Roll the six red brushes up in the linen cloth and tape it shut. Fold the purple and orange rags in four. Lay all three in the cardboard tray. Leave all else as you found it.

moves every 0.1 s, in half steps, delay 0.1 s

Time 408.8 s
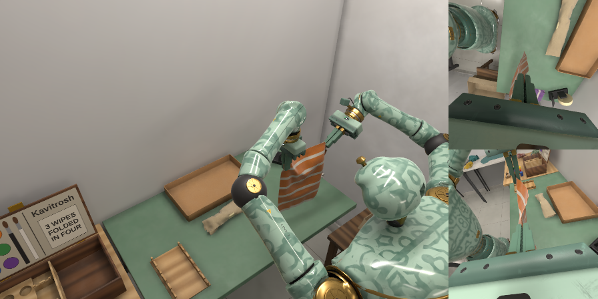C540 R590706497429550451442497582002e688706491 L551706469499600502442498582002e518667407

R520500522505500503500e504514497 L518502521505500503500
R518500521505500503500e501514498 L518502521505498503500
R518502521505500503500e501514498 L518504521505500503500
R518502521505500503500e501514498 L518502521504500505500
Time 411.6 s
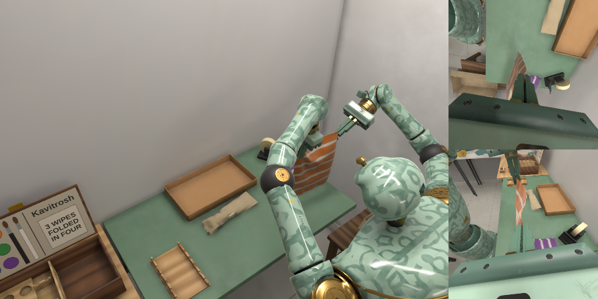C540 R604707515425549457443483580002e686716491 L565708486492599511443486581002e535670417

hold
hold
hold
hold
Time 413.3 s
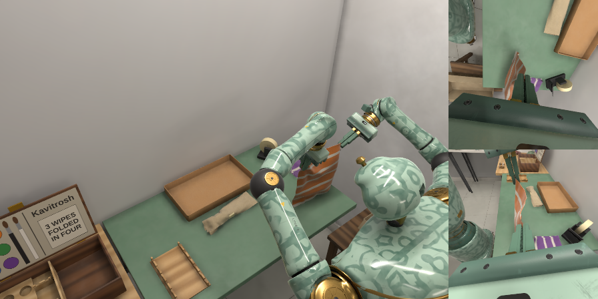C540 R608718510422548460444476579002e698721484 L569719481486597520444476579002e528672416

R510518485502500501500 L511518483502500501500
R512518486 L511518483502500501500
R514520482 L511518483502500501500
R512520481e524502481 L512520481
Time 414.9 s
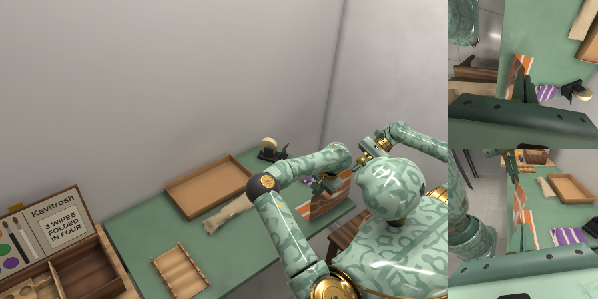C540 R619736494422548460444474579002e716717468 L579737466485597521444474579002e526676416

R508512489e504522488 L508510489
Re503506495
hold
R500498500502500501500
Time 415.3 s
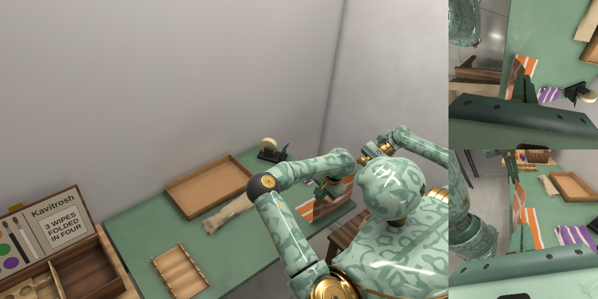C540 R620738493422548460444475579002e717720467 L581739464486597521444474579002e526676416

hold
hold
hold
R501512498496502498500 L500512500495502497500
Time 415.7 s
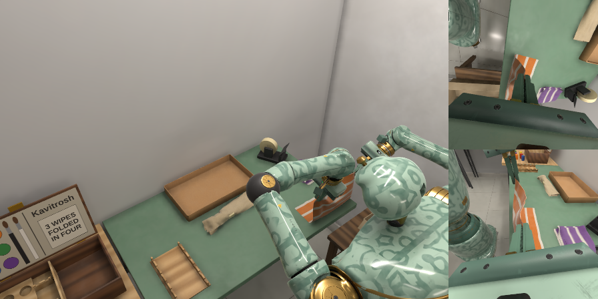C540 R620738493422548460444474579002e717720467 L581739464486597521444474579002e526676416

R504526497491504495500 L501526503489502494500
R504530497489504494500 L501532503487502491500
R504528497490502493500 L501530503487504491500
R502528501490502493500 L498528504487504491500
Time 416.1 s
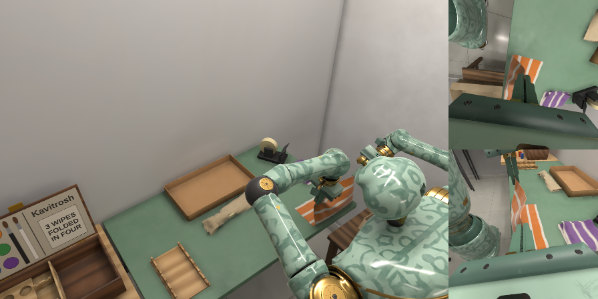C540 R621745492423549459445482581002e717721467 L581745465492599512445485582002e525682418

R500526504490504493500e492508507 L496528507487502491500
R497522510491502491500e485518512 L492524511485500490500
R491520513492500489500e479518518 L490520515485500490500
R488518519490502488500e473520522 L488520519486500488500
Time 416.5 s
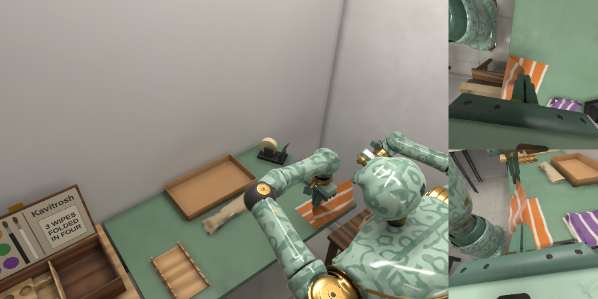C540 R620750494426551456445492583002e714723469 L579751467499600501445499583002e524689419

R488518519490502488500 L488520519487500491500
R489518517492500489500 L488520519489500492500
R489520517494500490500 L488520519489500492500
R490522515496500491500 L489522517489500492500
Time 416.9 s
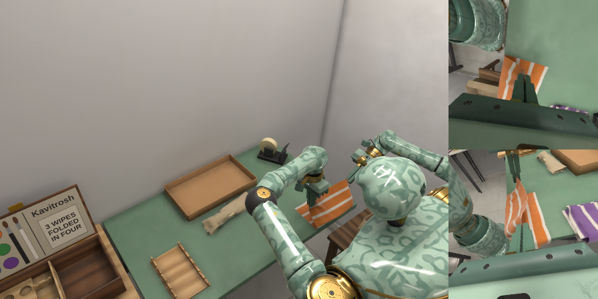C540 R617754498430554453445502583002e707728474 L577756471506599491445511583002e526696421

R490522515496500491500 L490522515490500493500
R491522513496500491500 L490522515490500493500
R494522512497500489500 L490524515489500494500
R494522511497500489500 L494522512491500495500
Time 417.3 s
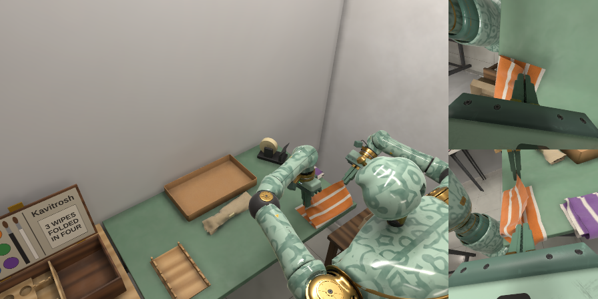C540 R615760501434557451445508583002e702732477 L574761475512598482446521582002e530701423

R493520510497500492500 L494520511494500495500
R494518508497500492500 L493520510494500495500
R495518506498500490500 L494520508493500496500
R495518504497500492500 L495518506495500497500
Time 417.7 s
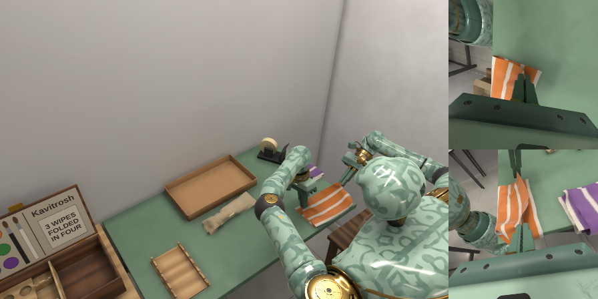C540 R614764503439560449445514583002e697733479 L573766477515596477447528580002e534706424

R497518505499500493500 L497518505495500497500
R496516503501500494500 L495518504495500497500
R496514503501500494500 L498516504497500496500
R499508502 L500508500499500497500
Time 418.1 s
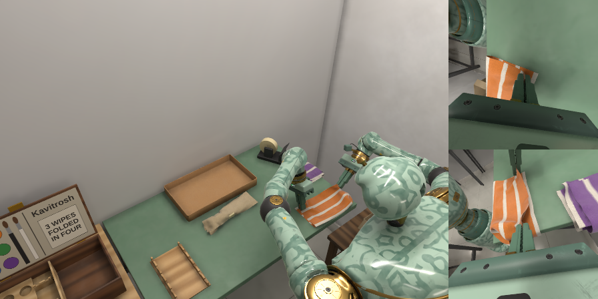C540 R613768504442563449446517582002e695735480 L572770478518595473448532579002e537709425

hold
R501500498 L501500498
hold
hold
hold
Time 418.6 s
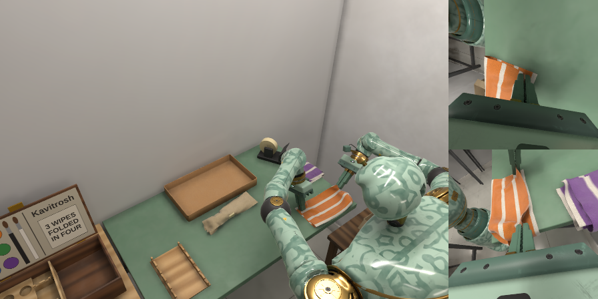C540 R613769505442563449446517582002e695735480 L572770478518595473448532579002e537710425

R499498502500500500510
R498498504500500500512
R495498504
R495500504500500500507
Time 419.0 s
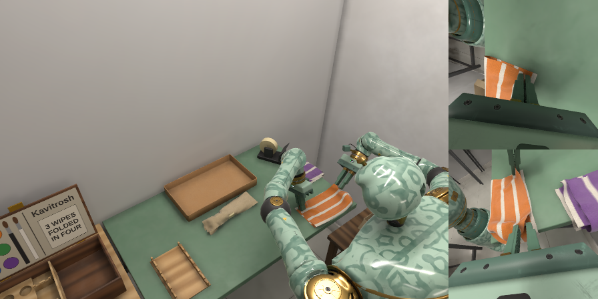C540 R613768505442563449446517582014e694735480 L572770478518595473448532579002e537710425

R495500504
R497498505500500500507
R496498507
R496498507
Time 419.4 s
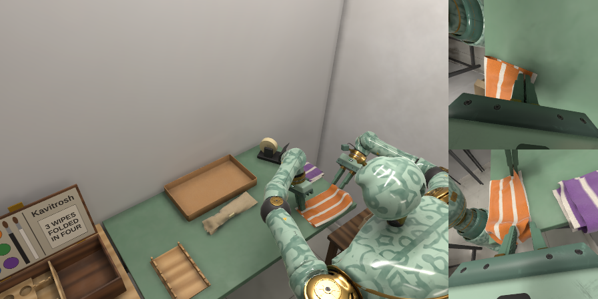C540 R612768507442563449446517582028e692735481 L572770478518595473448532579002e537710425

R503492508504500505500
R511486510506500510503
R516484513505500512500
R516484513506500510500
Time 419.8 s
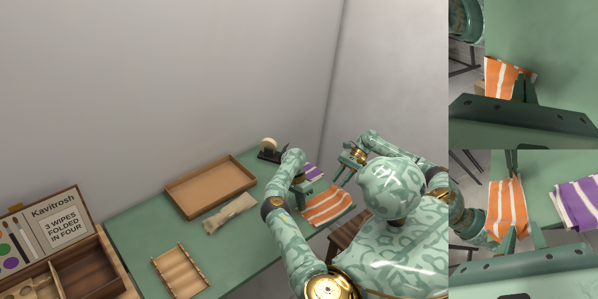C540 R614766509438561451445512583031e693735481 L572770478518595473448532579002e537710425

R515484515508500511500
R513484514507500513503
R513484514505502512500
R514486512506502510500
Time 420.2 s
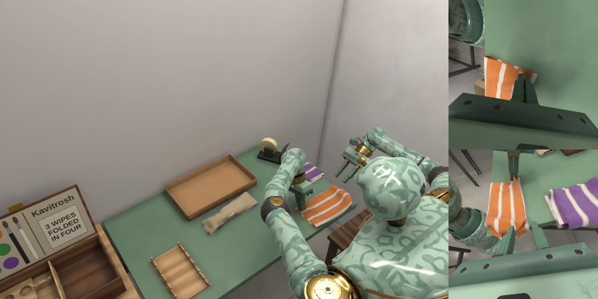C540 R617763513433558454445503583034e696734480 L572770478518595473448532579002e537710425

R510490507
hold
hold
hold
L499498502504500505510
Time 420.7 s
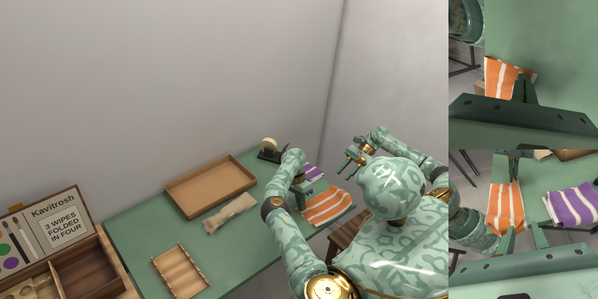C540 R618762514432557455445500584034e697733479 L572770478518595473448532579002e537710425

L496498503508500506500
L495498504511500506500
L495498504512500506506
L495498504511500508500
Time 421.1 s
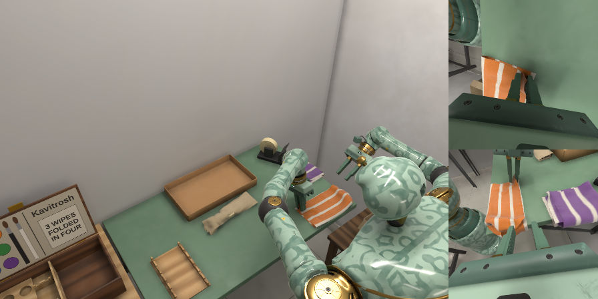C540 R618762514432557455445500584034e697733479 L571770479514597479447525581018e534708424

L495500504511500508506
L497500505511500508500
L497500505511500508500
L493500510509500505500
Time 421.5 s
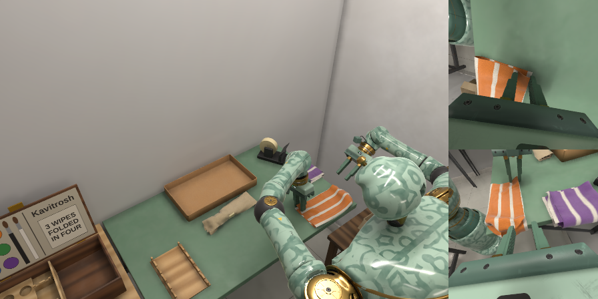C540 R618762514432557455445500584034e697733479 L571770481508599488446514583024e532707423

L488500514507500504500
L486500518506500505500
L487500516506500505500
L488496514505500503500
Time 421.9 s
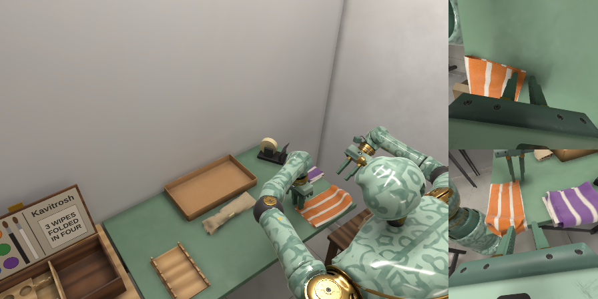C540 R618762514432557455445500584034e697733479 L568770484504600493446508583024e532707424

L489488512505500503500e498486499
L491476509505500503500
L492466503505500503500
L491460500507500504500
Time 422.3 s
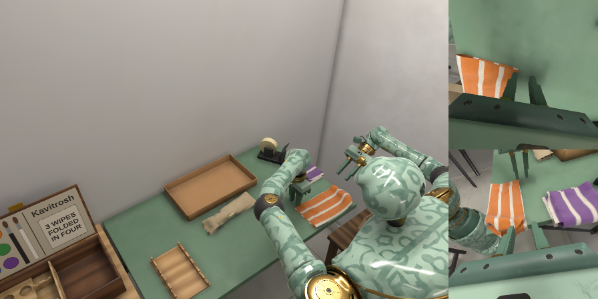C540 R618762514432557455445500584034e697733479 L566767486502600497445504584024e531703423

L491462500505500503500
L496476500
hold
L500498500
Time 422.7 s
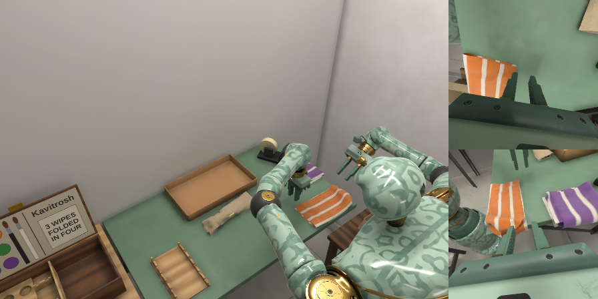C540 R618762514432557455445500584034e697733479 L564761487501600500445500584024e529700423

hold
R499498497502498501500
R498494495512490499500 L497494494
R497490489522482498500 L490488488502498501500
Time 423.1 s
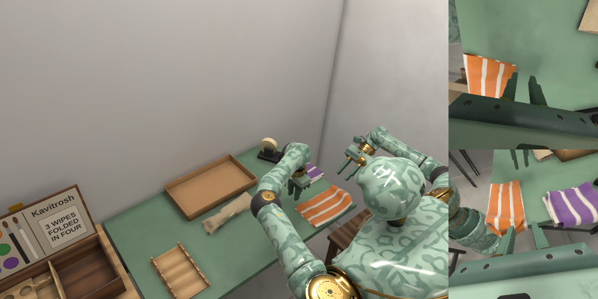C540 R618762514432558455444499583034e697733480 L564761487501600500445501584024e529700423

R495488488524478497500 L487486486
R495488488524476497503e490500506 L488486485
R497490489526476498500e490502506 L487486486
R497490489526478498500 L489486487498498499500
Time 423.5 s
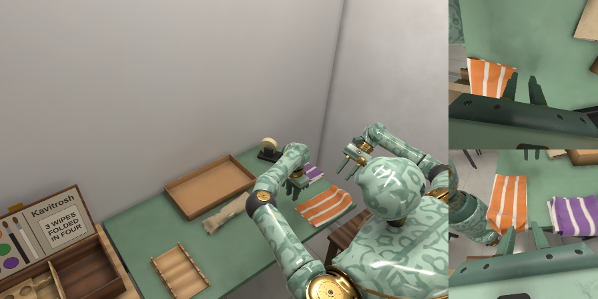C540 R617760511441567456431486571037e695733481 L562758484500600501445500583024e524698420

R497488489526478498500 L488486485
R497488489525478495500 L488486485
R495488488525478495500 L487486486
R495488488524478497500 L489486487499498502500
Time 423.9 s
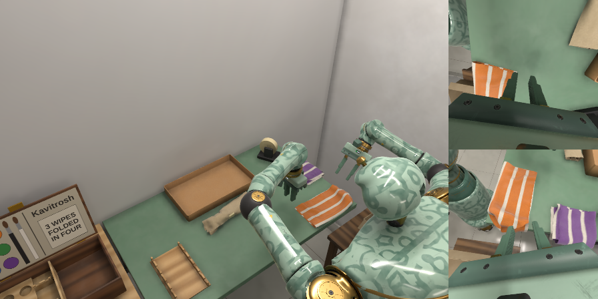C540 R616757509450577460420475554037e694731482 L559755481501600500444500583024e520695418

R497490489524476497503 L490488486
R497490489526476498500 L488488485
R495492488526478498500 L485488485
R496494487524478497500 L485488485500498500500
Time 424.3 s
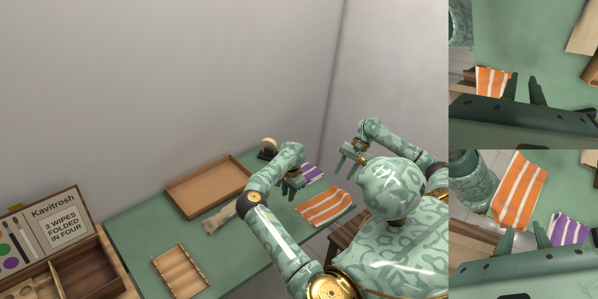C540 R615755507458585468411468533040e693730483 L556753478500600500443500582024e517693416

R493496483521476495500 L483488480
R490496481518474491496 L477488475
R487500477519472490500e474504511 L470488471
R486506475516472490500 L468488470
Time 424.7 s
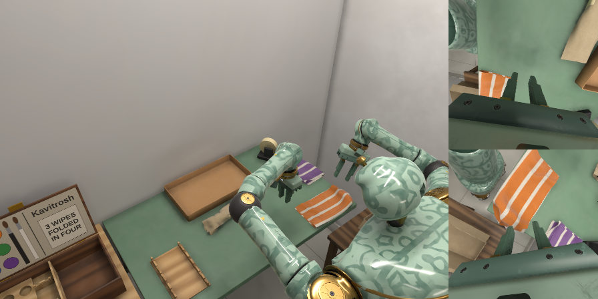C540 R613755504468591474405469511036e689730485 L552750474500600500442500582024e511691412

R486508475514472490500 L469490468
R486508475515472488496 L469490468
R486506475517472489500 L469490468
R486506475516472490500 L469490468
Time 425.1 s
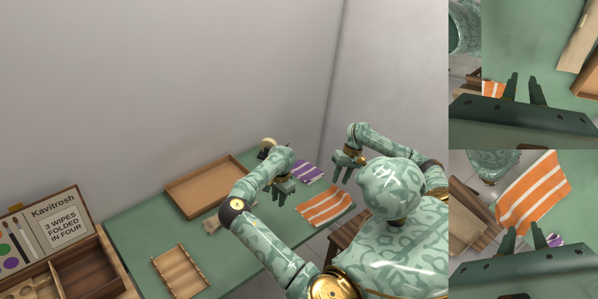C540 R609756498480596480404477487032e683730488 L545748467500600500442500582024e504690405

R486506475516472490500 L468492470
R486508475514472490496 L468492470
R485508476515472488500 L469490468
R486508475517472489500 L469490468
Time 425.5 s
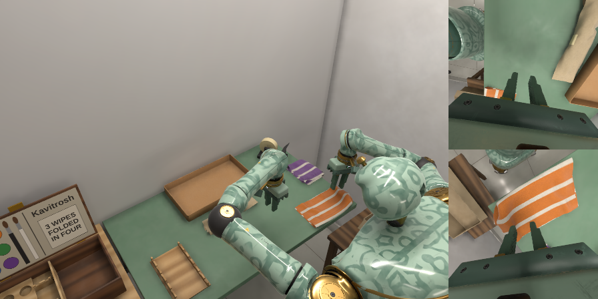C540 R606758493491599489408488464028e677729490 L538747460500600500442500582024e498689398

R486506475516472490500 L469490468
R487506477514474491500e476484512 L470492471500500500500
R491504486510484494500e486484510 L482494482
R498500495504494497497
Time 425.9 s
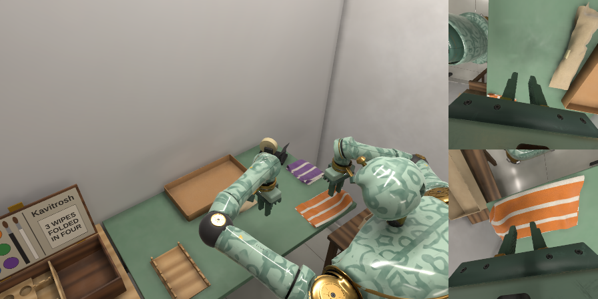C540 R603760488499600500416499446028e672727492 L531745454500600500442500582024e493688391

R501498498500500500497
hold
hold
hold
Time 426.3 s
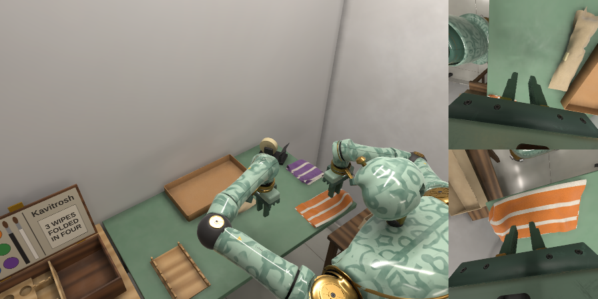C540 R603760488500600500416500445025e672726493 L531745454500600500442500582024e493688391

hold
R501504498500484500503
R499506497500470500504e501500498
R498506499500466500500
R499506502500464500500
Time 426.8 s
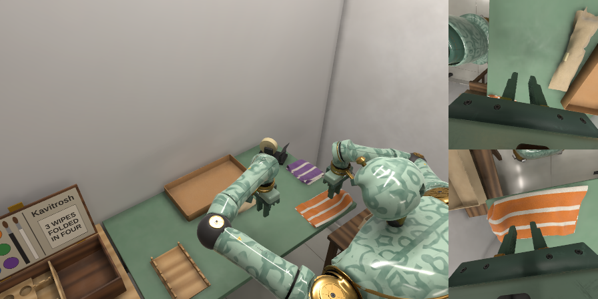C540 R603761488500600500425500434029e672727492 L531745454500600500442500582024e493688391

R498508499500464500500
R498506499502466501504
R499506497500466500500
R499506497500464500500e500502500
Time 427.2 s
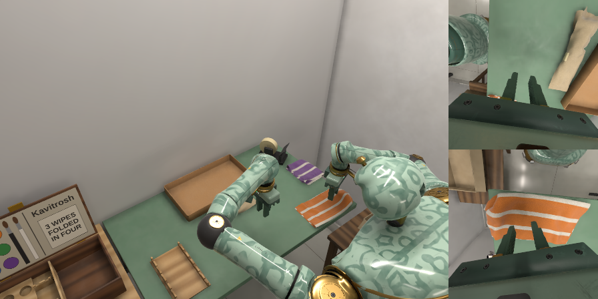C540 R603762488500600500446500416033e671730491 L531745454500600500442500582024e493688391

R498506499500464500500
R500506500502466501503
R500506500502466501500
R498506499500464500500e498502499
